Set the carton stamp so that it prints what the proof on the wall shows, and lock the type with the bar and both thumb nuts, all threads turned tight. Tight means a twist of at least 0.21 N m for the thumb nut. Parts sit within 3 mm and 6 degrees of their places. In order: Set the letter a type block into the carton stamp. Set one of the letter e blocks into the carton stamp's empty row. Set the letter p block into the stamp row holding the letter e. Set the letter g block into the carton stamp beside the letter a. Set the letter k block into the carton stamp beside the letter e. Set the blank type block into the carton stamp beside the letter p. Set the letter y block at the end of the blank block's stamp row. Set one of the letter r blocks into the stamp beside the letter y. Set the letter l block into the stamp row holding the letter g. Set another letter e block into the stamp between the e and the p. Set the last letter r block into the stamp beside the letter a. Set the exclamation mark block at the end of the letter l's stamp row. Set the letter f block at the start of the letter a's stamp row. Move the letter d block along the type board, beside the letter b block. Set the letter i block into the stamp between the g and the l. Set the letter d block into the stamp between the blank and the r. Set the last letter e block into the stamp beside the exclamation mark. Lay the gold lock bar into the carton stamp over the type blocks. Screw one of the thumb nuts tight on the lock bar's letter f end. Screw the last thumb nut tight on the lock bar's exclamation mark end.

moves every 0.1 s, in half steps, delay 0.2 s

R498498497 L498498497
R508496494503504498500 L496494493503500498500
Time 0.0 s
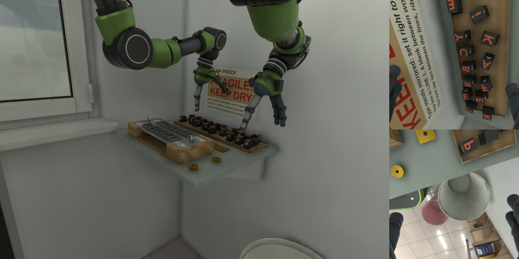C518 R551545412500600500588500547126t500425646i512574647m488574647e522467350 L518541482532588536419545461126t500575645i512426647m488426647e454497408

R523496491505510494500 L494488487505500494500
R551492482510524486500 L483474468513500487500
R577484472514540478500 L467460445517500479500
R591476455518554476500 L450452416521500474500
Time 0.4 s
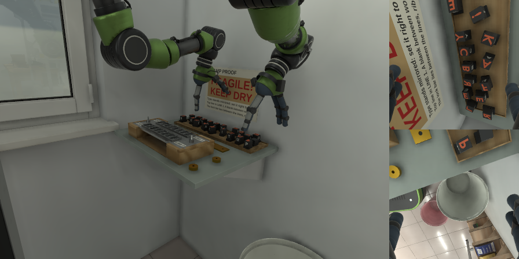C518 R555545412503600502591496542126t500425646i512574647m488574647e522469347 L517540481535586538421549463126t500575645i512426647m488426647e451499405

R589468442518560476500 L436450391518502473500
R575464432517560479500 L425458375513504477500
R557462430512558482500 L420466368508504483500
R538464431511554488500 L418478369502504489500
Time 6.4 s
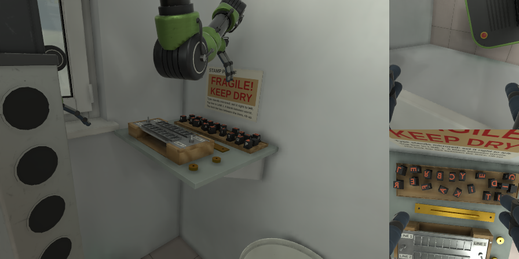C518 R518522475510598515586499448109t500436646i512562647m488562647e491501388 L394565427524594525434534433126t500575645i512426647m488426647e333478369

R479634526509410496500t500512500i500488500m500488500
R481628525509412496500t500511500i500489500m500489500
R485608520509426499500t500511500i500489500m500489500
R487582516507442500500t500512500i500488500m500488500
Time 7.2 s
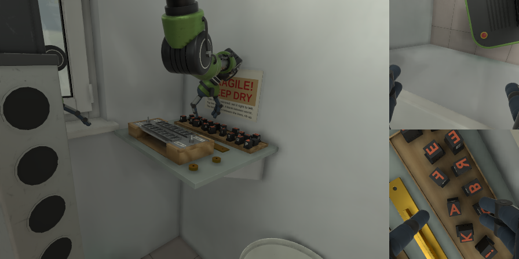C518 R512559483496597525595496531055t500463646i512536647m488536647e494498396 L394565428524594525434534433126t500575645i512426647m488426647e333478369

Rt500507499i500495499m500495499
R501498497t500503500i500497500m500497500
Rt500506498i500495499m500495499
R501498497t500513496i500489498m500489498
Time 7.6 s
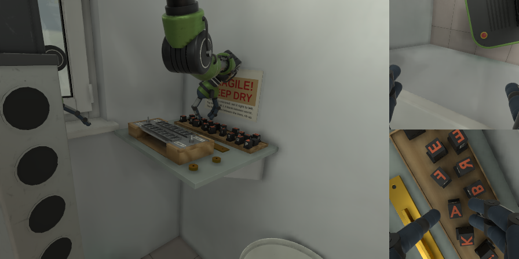C518 R512559483495597525595496532032t500475645i512525646m488525646e494498397 L394565427524594525434534433126t500575645i512426647m488426647e333478369

R502498496t500503500i500498500m500498500
Rt500497502
R501498497t500493502
Rt500496501
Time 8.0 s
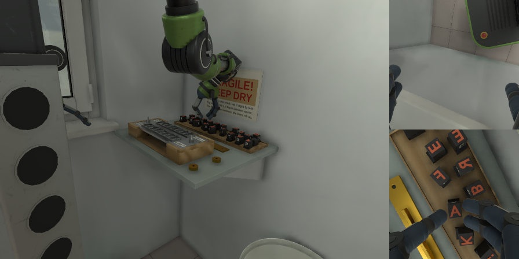C518 R512559482496597525595496532019t500483644i512519646m488519646e494498396 L394565428524594525434534433126t500575645i512426647m488426647e333478369

hold
hold
R501516497500496500500t500502500i500499500m500499500
R501534497500494500500t500506498i500496499m500496499
R502546496500494500500t500502500i500499500m500499500
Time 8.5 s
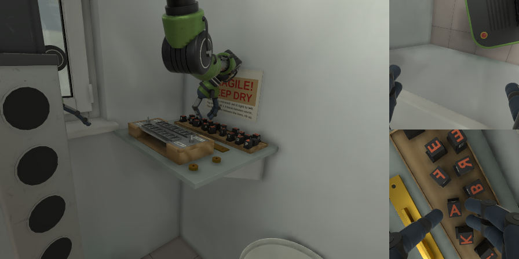C518 R512559482496597525595496532027t500477645i512522646m488522646e494498397 L394565428524594525434534433126t500575645i512426647m488426647e333478369

R502546496500494500500t500499500
R499532496
hold
hold
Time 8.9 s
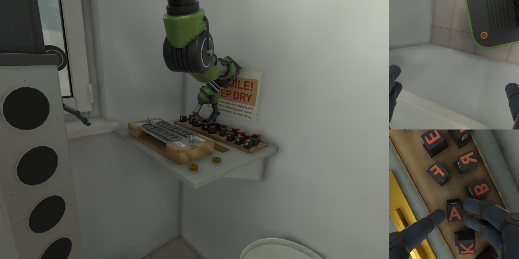C518 R513567482494597525593496536023t500479645i512520646m488520646e495497398 L394565428524594525434534433126t500575645i512426647m488426647e333478369

hold
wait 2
R502500499t500504500i500496500m500496500
R502502499503500501500
Rt500504500i500496500m500496500
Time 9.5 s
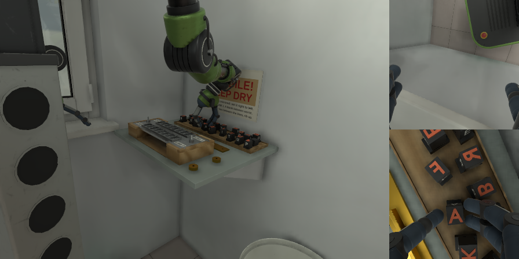C518 R512568482494597525593496536025t500478645i512520646m488520646e495497398 L394565428524594525434534433126t500575645i512426647m488426647e333478369

Rt500504500i500496500m500496500
R499498498500500500500t500499500i500501500m500501500
R499492498t500503499i500498499m500498499
R499476498t500504499i500497499m500497499
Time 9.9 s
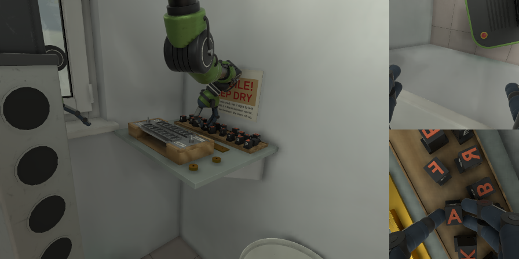C518 R513568482494596526593496536018t500482646i512517647m488517647e495497398 L394565428524594525434534433126t500575645i512426647m488426647e333478369

R499452498
R497424492500504500500
R490404482502514499500t500504499
R475406459502536499500
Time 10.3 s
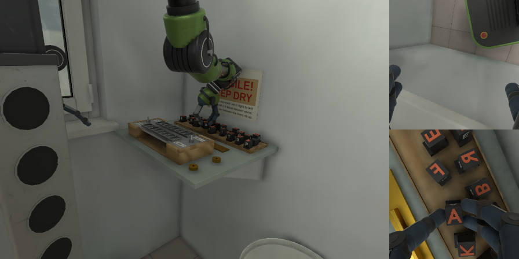C518 R513563482494596526593496536017t500482645i512517646m488517646e494498397 L394565428524594525434534433126t500575645i512426647m488426647e333478369

R457424433500558500500
R441454410498576501500
R433476398500588500500
R430492393500594500500
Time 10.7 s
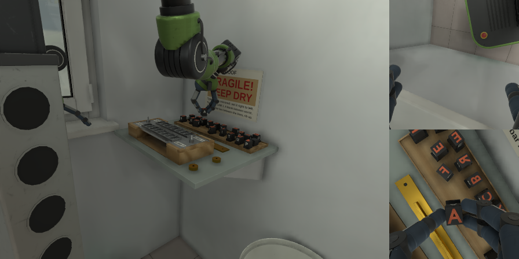C518 R508548475501596526599495513017t500483645i512517646m488517646e487502381 L394565428524594525434534433126t500575645i512426647m488426647e333478369

R430496393500594500500
R432498396500594500500
R437500403500588500500
R450510423503572501500
